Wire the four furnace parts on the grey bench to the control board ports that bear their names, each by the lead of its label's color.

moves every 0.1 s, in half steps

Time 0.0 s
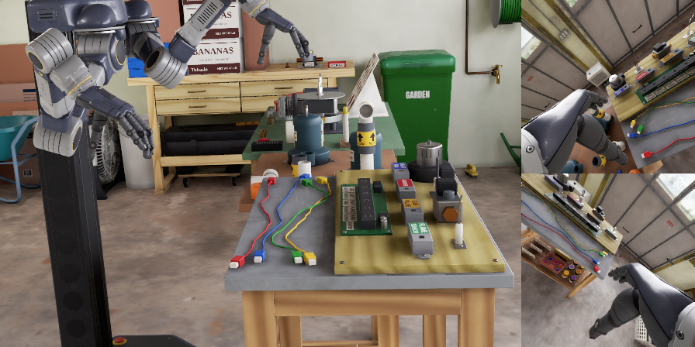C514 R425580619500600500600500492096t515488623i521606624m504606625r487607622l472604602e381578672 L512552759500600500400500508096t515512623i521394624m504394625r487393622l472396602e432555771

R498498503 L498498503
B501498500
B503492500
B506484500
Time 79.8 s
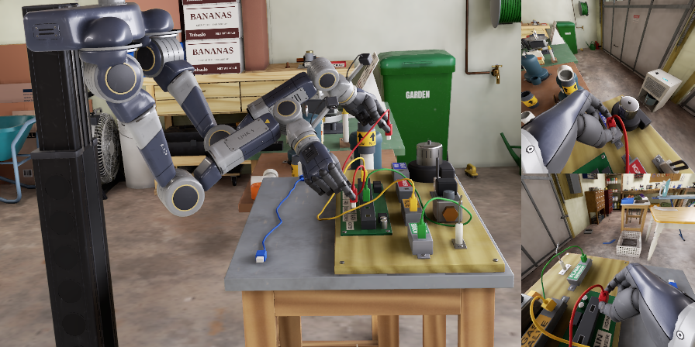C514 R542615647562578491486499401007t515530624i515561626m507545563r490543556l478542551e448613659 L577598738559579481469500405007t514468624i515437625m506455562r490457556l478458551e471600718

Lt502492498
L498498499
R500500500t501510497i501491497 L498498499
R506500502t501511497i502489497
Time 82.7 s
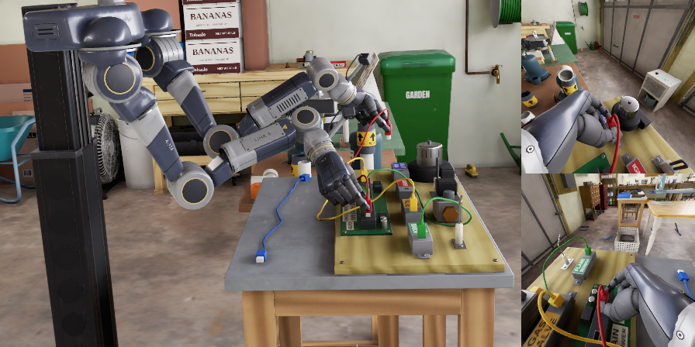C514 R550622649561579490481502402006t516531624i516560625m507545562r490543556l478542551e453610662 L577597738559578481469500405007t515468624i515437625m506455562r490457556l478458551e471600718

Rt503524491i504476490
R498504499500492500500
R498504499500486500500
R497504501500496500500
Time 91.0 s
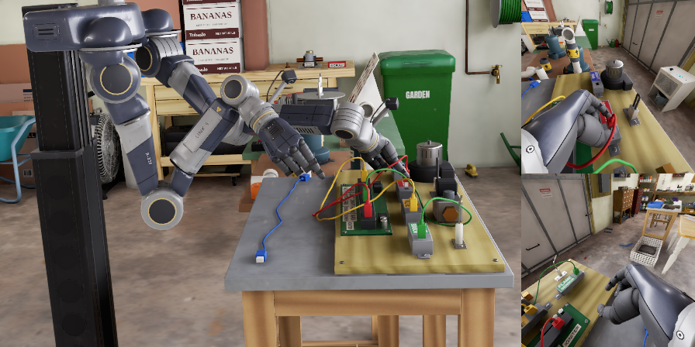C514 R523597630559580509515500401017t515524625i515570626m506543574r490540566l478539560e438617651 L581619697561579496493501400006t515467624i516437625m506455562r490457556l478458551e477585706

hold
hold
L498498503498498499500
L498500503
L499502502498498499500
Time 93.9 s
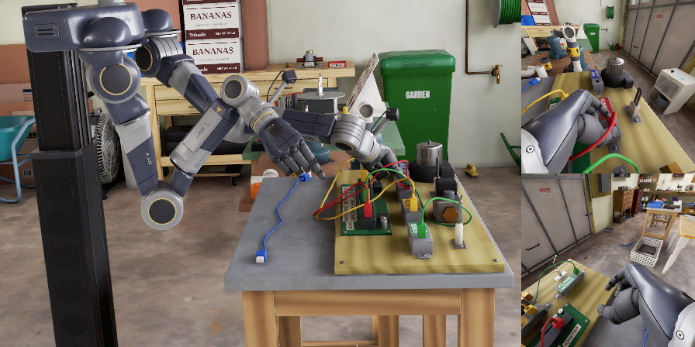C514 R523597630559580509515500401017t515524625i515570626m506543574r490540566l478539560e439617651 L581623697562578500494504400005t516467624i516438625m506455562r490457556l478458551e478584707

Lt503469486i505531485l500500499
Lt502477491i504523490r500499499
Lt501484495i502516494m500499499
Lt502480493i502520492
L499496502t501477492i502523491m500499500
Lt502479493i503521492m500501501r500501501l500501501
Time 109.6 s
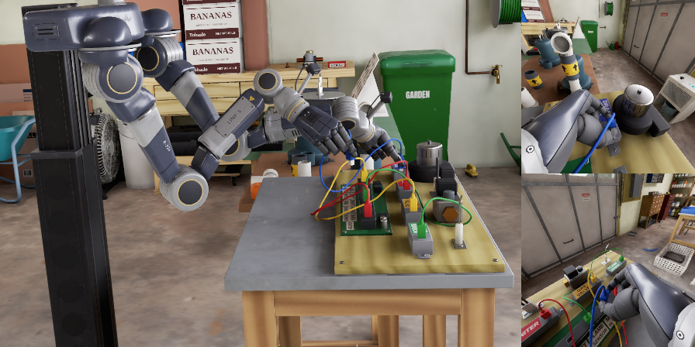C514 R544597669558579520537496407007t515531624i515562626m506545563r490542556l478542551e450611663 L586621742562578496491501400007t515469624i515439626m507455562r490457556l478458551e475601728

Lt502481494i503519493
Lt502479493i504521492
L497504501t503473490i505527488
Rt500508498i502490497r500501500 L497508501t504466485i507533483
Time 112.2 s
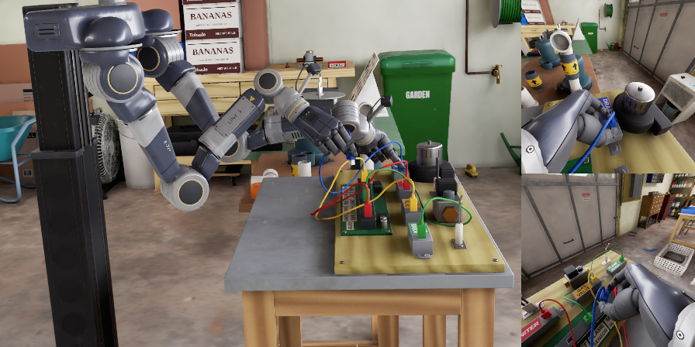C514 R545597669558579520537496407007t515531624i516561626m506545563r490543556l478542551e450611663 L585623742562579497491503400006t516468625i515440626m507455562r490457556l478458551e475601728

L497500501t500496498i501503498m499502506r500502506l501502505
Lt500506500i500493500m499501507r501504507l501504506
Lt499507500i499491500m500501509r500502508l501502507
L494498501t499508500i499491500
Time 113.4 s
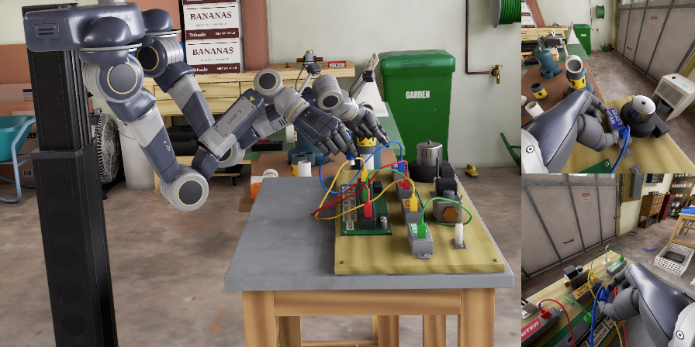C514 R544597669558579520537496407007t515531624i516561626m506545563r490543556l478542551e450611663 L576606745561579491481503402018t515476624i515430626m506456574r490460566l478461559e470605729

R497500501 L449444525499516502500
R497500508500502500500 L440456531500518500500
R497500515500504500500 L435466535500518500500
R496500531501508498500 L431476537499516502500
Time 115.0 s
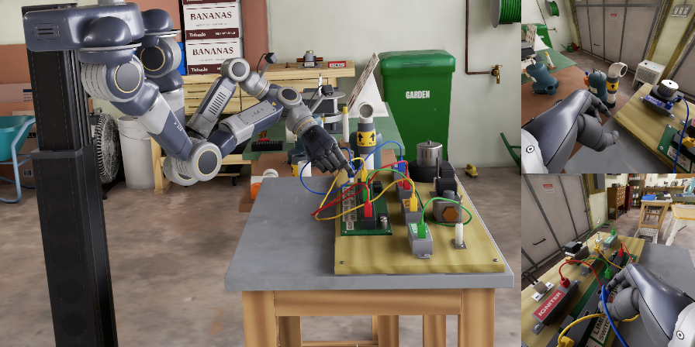C514 R548616701561579503504501400007t516531625i516562626m506545563r490543556l478542551e456599681 L523597771549580465442501419018t515476624i515430626m506456574r490460566l478461559e441619745

Rt500509497
hold
hold
hold
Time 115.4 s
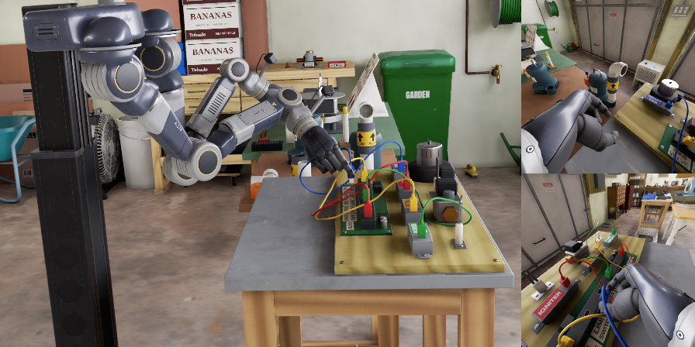C514 R548616701561579503504501400007t515531624i515561625m506545563r490543556l478542551e456599681 L523597771549580465441501419018t515476624i515430626m506456574r490460566l478461559e440619745

hold
hold
hold
hold
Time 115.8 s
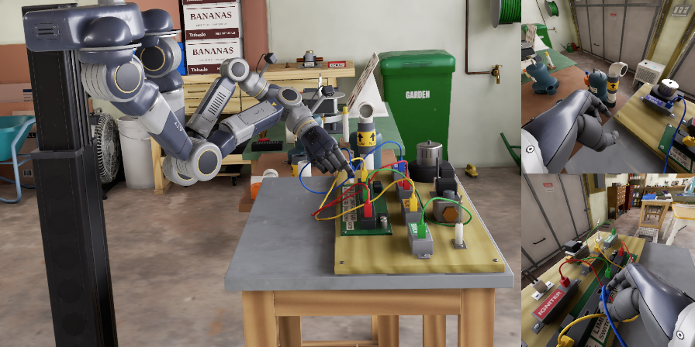C514 R548616701561579503504501400007t515531624i515561625m506545563r490543556l478542551e456599681 L523597771549580465441501419018t515476624i515430626m506456574r490460566l478461559e440619745

hold
hold
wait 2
R498506496
R501514496
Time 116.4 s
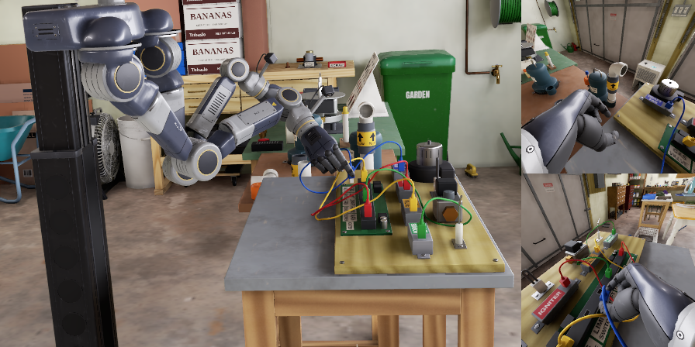C514 R548617701561579503504501400007t515531624i515561625m506545563r490543556l478542551e456599681 L523597771549580465441501419018t515476624i515430626m506456574r490460566l478461559e440619745

R502524494
R501530491
R499526487
R496518481
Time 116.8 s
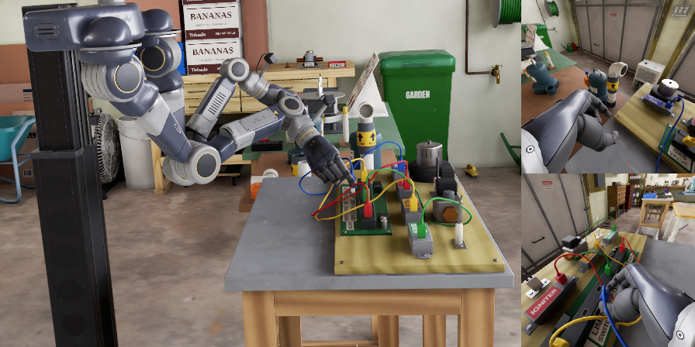C514 R548623700561579503504501400007t515531624i515561625m506545563r490543556l478542551e455601679 L523597771549580465441501419018t515476624i515430626m506456574r490460566l478461559e440619745

R495508472
R494502467
R495498465
R495500465
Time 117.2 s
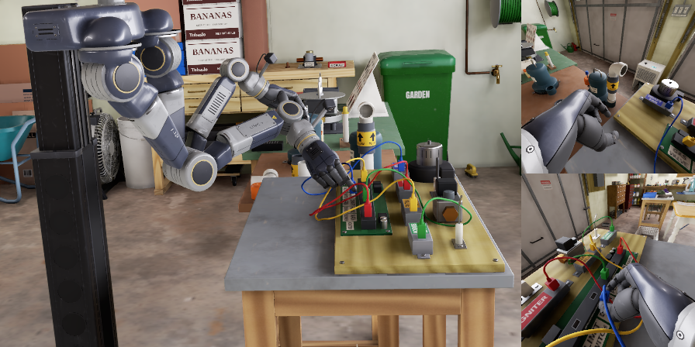C514 R548624693561579503504501400007t515531624i515561625m506545563r490543556l478542551e453604676 L523597771549580465441501419018t515476624i515430626m506456574r490460566l478461559e440619745

R495500465
R493498464
R493498464
R494498469
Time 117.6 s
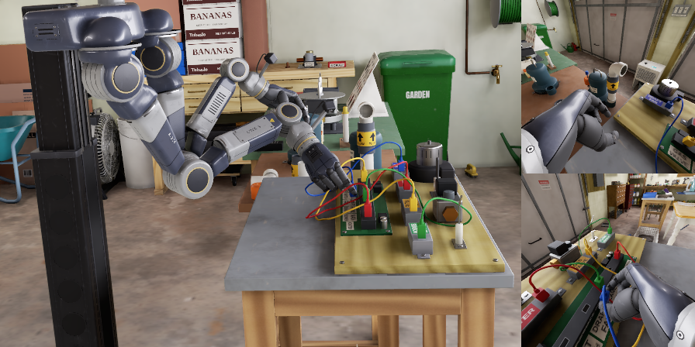C514 R547624686561579504504501400007t515531624i515561625m506545563r490543556l478542551e451607672 L523597771549580465441501419018t515476624i515430626m506456574r490460566l478461559e440619745

R497496483
R498490499
R500482514
R500476524
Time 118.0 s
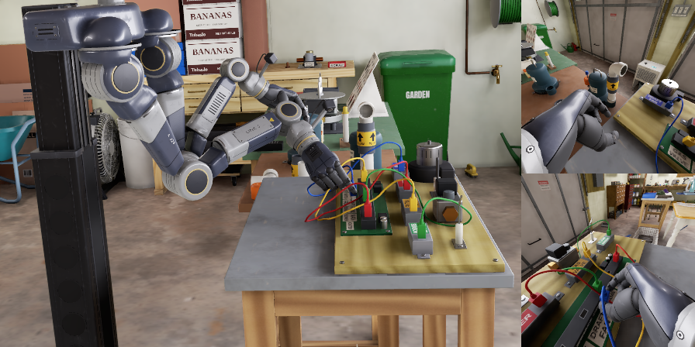C514 R547622685561579503504501400007t515531624i515561625m506545563r490543556l478542551e452607672 L523597771549580465441501419018t515476624i515430626m506456574r490460566l478461559e440619745

R499472526498500499500
R499470523498498499500
R496474519498496499500
R495482514497494498500
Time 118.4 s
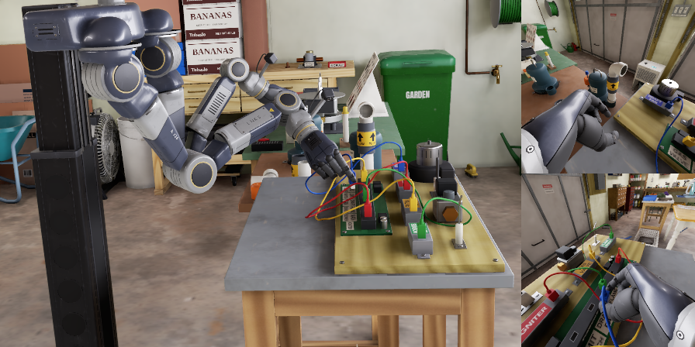C514 R547616691562579503506500400007t515531624i515561625m506545563r490543556l478542551e454605675 L523597771549580465441501419018t515476624i515430626m506456574r490460566l478461559e440619745

R495490507
hold
hold
hold
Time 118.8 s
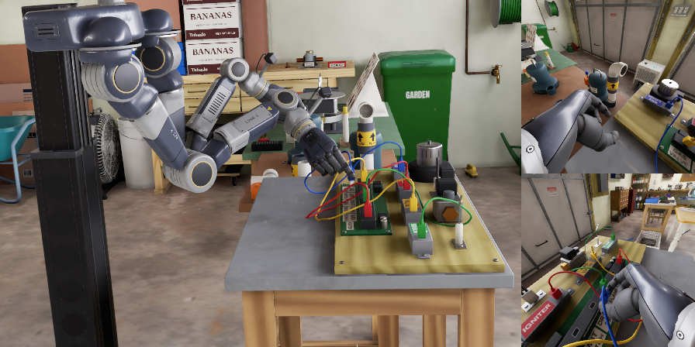C514 R547615692562578503507499400007t515531624i515561625m506545563r490543556l478542551e453605675 L523597771549580465441501419018t515476624i515430626m506456574r490460566l478461559e440619745

R506500499500504500500t501512497i502488497
R513500502500510500500t501513497i502487496
R521504505500516500500
R526506508500520500500 L498498499
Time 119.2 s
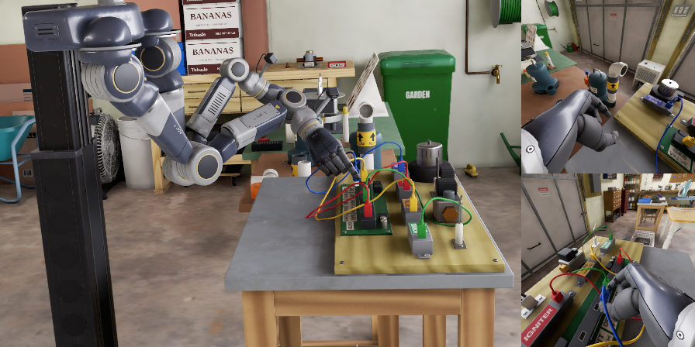C514 R551616692562578498498498400007t515531624i515561626m506545563r490543556l478542551e457601678 L523597771549580465441501419018t515476624i515430626m506456574r490460566l478461559e440619745

R526510508501520498500
R522512507501518498500
R512514503500512500500
R506512502
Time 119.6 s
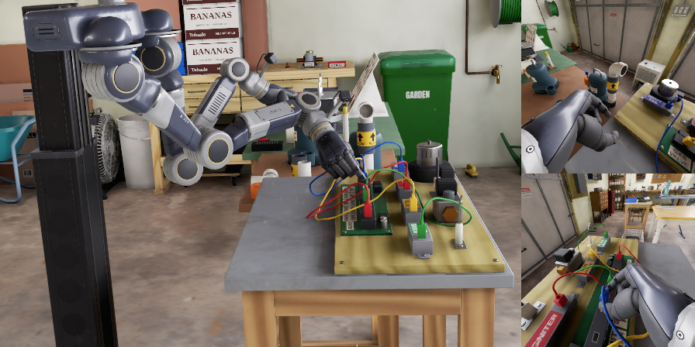C514 R555619694562578490487498401007t515531625i515561626m506545563r490543556l478542551e463593683 L523597771549580465441501419018t515476624i515430626m506456574r490460566l478461559e441619745

R501508498
hold
hold
hold
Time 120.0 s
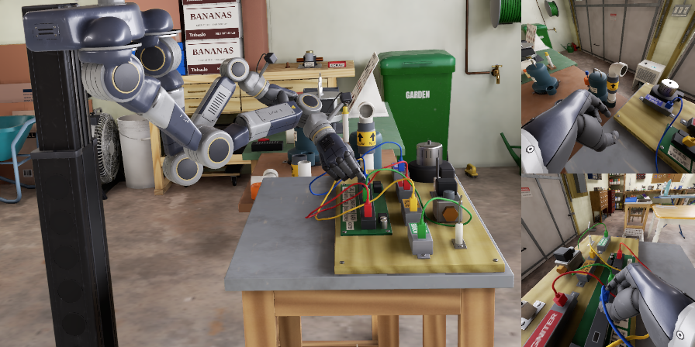C514 R555620694562578491487498401007t515531625i515561626m506545563r490543556l478542551e464593683 L523597771549580465441501419018t515476624i515430626m506456574r490460566l478461559e440619745

R498498499499496502500
R497500501497494501500
R497502498497494501500
R497506498
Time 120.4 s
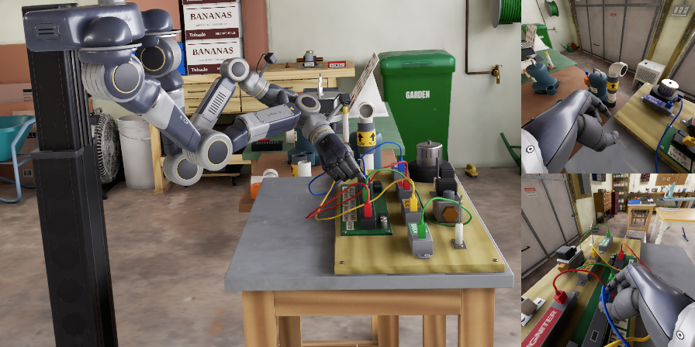C514 R555621694561579492491497400007t515531625i515561626m506545563r490543556l478542551e463594682 L523597771549580465441501419018t515476624i515430626m506456574r490460566l478461559e440619745

R498508499
R498510499
R498510499
R497508498
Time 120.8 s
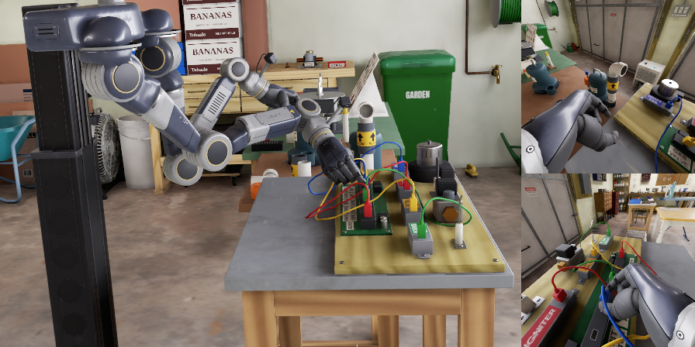C514 R555622694561578492491497400007t515531625i515561626m506545563r490543556l478542551e463594682 L523597771549580465441501419018t515476624i515430626m506456574r490460566l478461559e441619745

Rt501514496i502486496
Rt501517495i503484495
Rt501519494i503481493
Rt502522492i504478491
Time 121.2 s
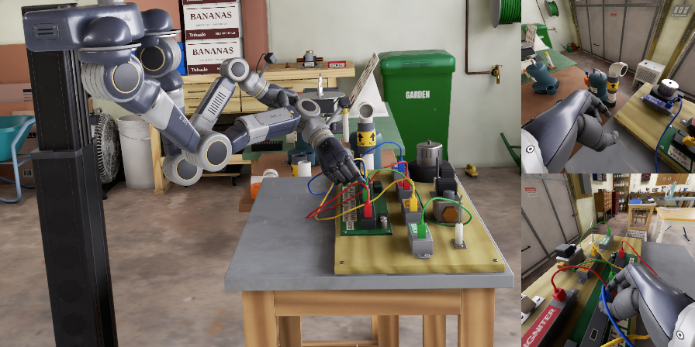C514 R555623694562578492491497400006t516531624i515561626m506545563r490543556l478542551e463594682 L523597771549580465441501419018t515476624i515430626m506456574r490460566l478461559e440619745

Rt502528489i505473488
R498506499499500502500t504534485i507467483
R498510499497500501500t503535484i506466482
R496516499t504535484
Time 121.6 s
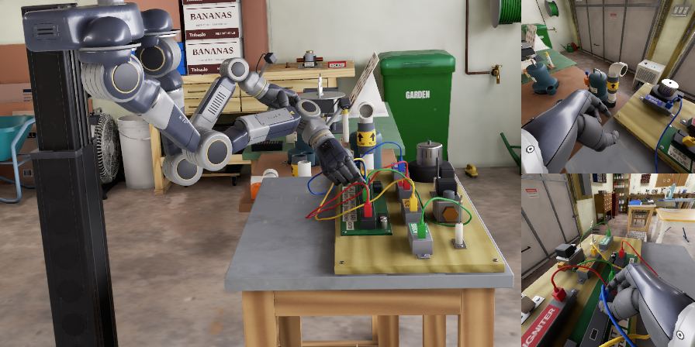C514 R555623694562578491491495401005t516532624i516560626m506545563r490543556l478542551e463594682 L523597771549580465441501419018t515476624i515430626m506456574r490460566l478461559e441619745

R496520499499500502500i507466482
R496522499
R497526498
hold
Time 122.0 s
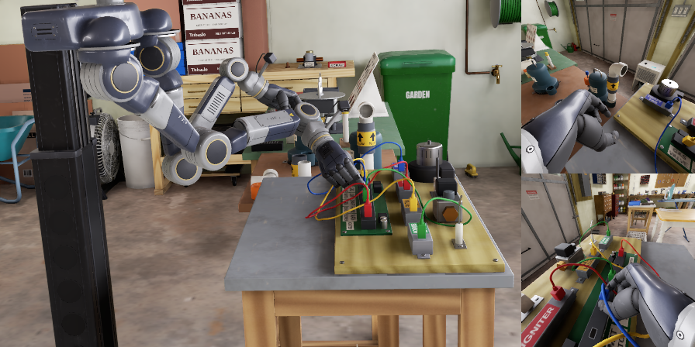C514 R555625694562578490491495401005t517533624i516561626m506545563r490543556l478542551e463594682 L523597771549580465441501419018t515476624i515430626m506456574r490460566l478461559e440619745

R497524498499500504500
hold
hold
R496518499498500503500
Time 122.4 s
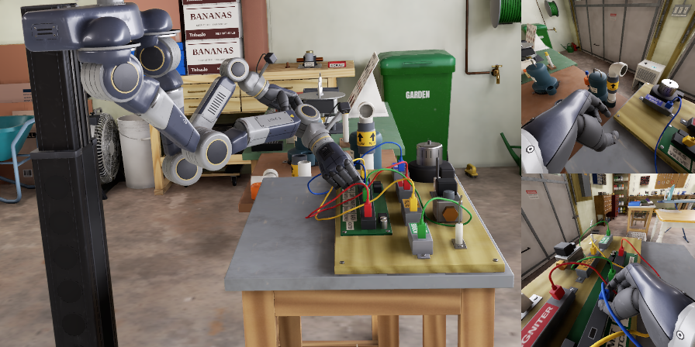C514 R555625694562578490491494401005t518533624i516561626m506545563r490543556l478542551e463594682 L523597771549580465441501419018t515476624i515430626m506456574r490460566l478461559e441619745

R496522502492500504500
R496522502492500504500
R497520501495500504500
R496512499499500504500
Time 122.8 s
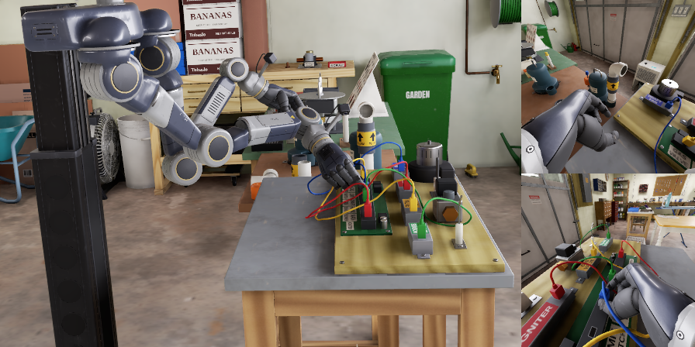C514 R555625694562577486491489401004t518534624i516562626m506545563r490543556l478542551e464592683 L523597771549580465441501419018t515476624i515430626m506456574r490460566l478461559e441619745

R496504499502500504500
R497498498503500502500
R496494499
R494494498
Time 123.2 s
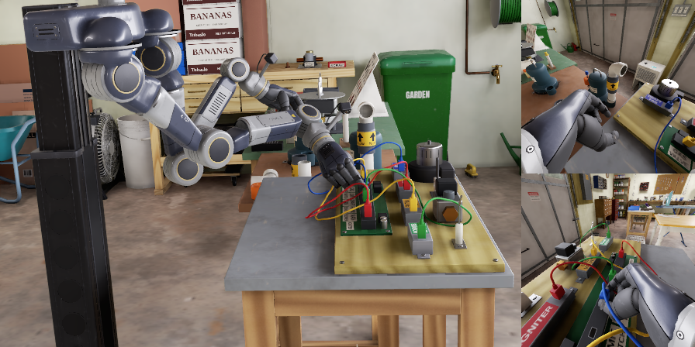C514 R555625694561578487491491401005t517534624i515562626m506545563r490543556l478542551e464593683 L523597771549580465441501419018t515476624i515430626m506456574r490460566l478461559e441619745

hold
hold
R496496499t502533485i507465482
R496498499t500522491i504475489m500500502r500499502l500499501
R496500499t498500499i501497498m500499507r500498506l501498505
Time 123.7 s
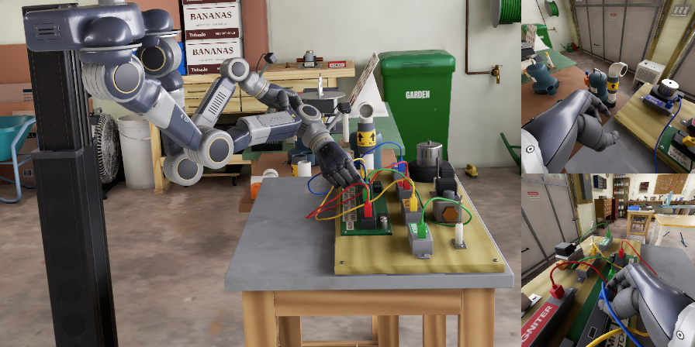C514 R555625694560579487491491401005t518533624i521562626m506545564r490542557l478541551e463593683 L523597771549580465441501419018t515476624i515430626m506456574r490460566l478461559e441619745

Rt497485500i498513499r500498505l500499506
R496494499t496483500i494516499m500499508r500498507l501499507
R488490499t497483500i497516499m500500506r500499505
R481482499t499493500i498507500l501499503
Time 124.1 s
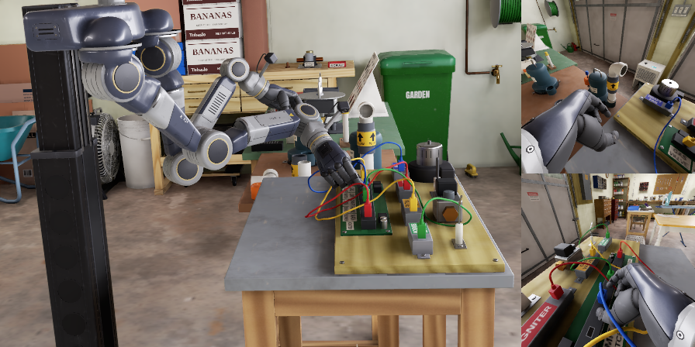C514 R553624694561578487491491401029t515516624i515578625m506543574r490540565l479539559e463593682 L523597771549580465441501419018t515476624i515430626m506456574r490460566l478461559e441619745

R476472500t500499500i500501500
R470456498i500498501
R466446496
R464438492i500499500
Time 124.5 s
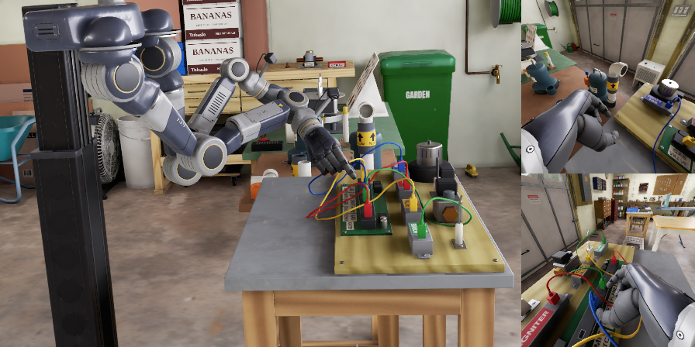C514 R547614694561578487491491401029t515517624i515577626m506544575r490540566l479539560e460597682 L523597771549580465441501419018t515476624i515430626m506456574r490460566l478461559e441619745

R463436487
R460438480
R456442472e477514501
R450452463e463520508
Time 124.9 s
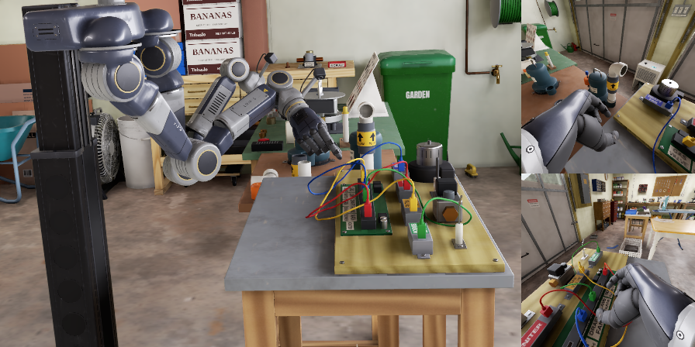C514 R538601690561578488491491401028t515517624i515577625m506544575r490540566l479539560e456600681 L523597771549580465441501419018t515476624i515430626m506456574r490460566l478461559e441619745

R448464459e457522507
R451476459e456520504
R455484459e458518505
R465492469e469514503
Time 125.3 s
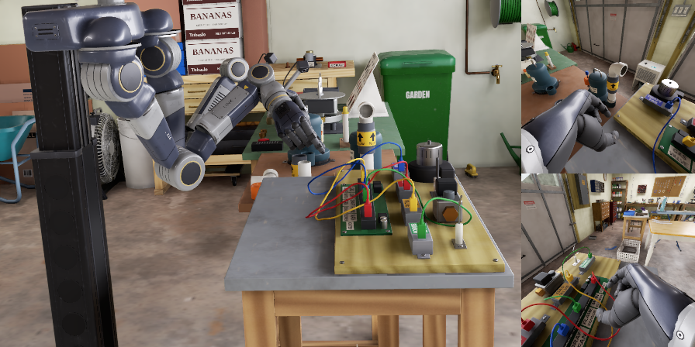C514 R528596681561578488491491401028t515517624i515577625m506544575r490540566l479539560e446604682 L523597771549580465441501419018t515476624i515430626m506456574r490460566l478461559e441619745

R479496481e480508501
R490498490
hold
hold
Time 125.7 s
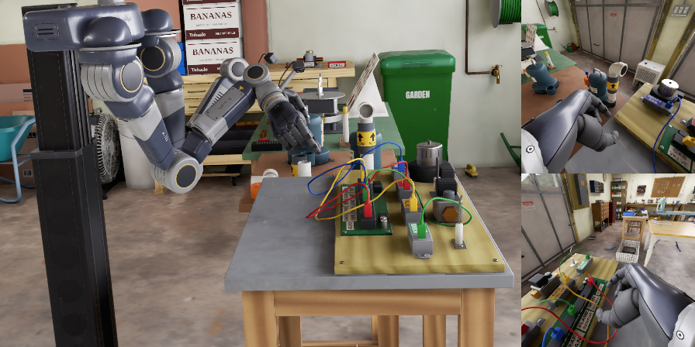C514 R527596680561578487491491401028t515517624i515577625m506544575r490540566l479539560e443605682 L523597771549580465441501419018t515476624i515430626m506456574r490460566l478461559e441619745

hold
hold
hold
hold
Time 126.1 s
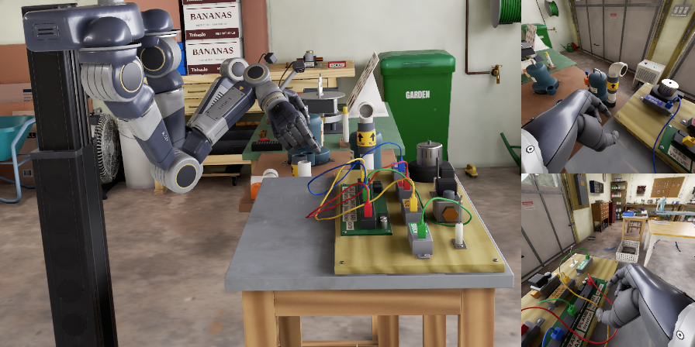C514 R527596680561578487491491401028t515517624i515577625m506544575r490540566l479539560e444605682 L523597771549580465441501419018t515476624i515430626m506456574r490460566l478461559e441619745

hold
hold
hold
hold
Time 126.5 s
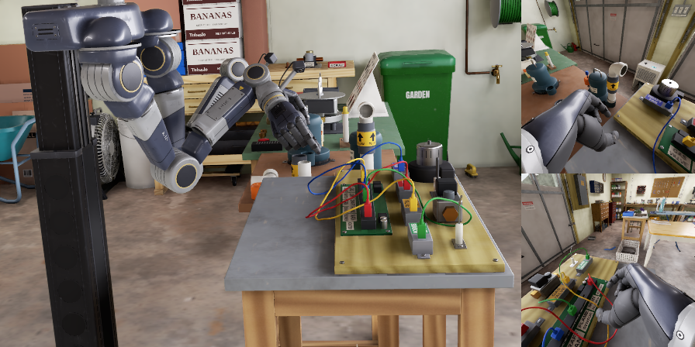C514 R527596680561578487491491401028t515517624i515577625m506544575r490540566l479539560e444605682 L523597771549580465441501419018t515476624i515430626m506456574r490460566l478461559e441619745

done
